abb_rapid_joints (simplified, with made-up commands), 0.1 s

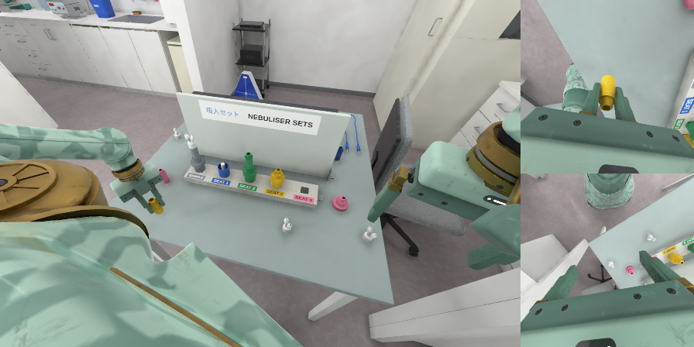R joints 125 23 -97 117 146 -99 114, 343 -48 330, 0 0 -100, -12 99 0, 110. L joints 80 116 -111 117 115 -67 -84, 172 500 72, -2 -25 -97, 100 -8 0, 25. Torso joints 363. Base. Head 39 48. Camera 118 49 577, 52 42 -74, 63 -78 0
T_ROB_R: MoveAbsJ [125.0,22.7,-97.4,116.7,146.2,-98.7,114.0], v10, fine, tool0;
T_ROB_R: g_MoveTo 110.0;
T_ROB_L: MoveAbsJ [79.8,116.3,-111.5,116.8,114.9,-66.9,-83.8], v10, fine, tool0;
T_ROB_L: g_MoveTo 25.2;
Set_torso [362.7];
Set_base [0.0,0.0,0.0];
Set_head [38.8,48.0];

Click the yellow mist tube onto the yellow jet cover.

T_ROB_L: MoveAbsJ [81.0,110.2,-107.7,119.6,114.4,-70.1,-72.4], v300, fine, tool0;
T_ROB_L: g_MoveTo 15.8;
